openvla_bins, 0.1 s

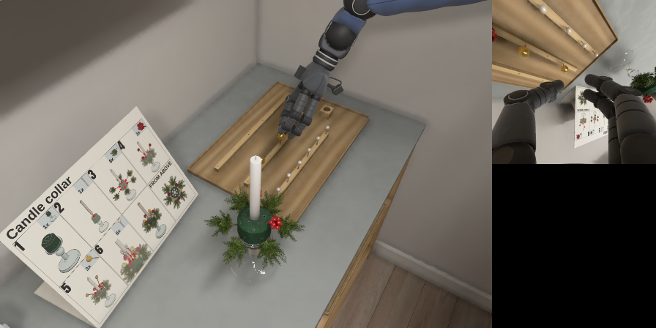R 109 -105 1091, -46 80 38, 10 47 -87, 35, tips 0 -30 177, 15 28 178, -15 28 178. Base. Camera 898, 0 -68 -73

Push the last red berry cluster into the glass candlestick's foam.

135 122 146 141 125 125 60 128 128 128 128 128 128 128 128 128 128 128 128
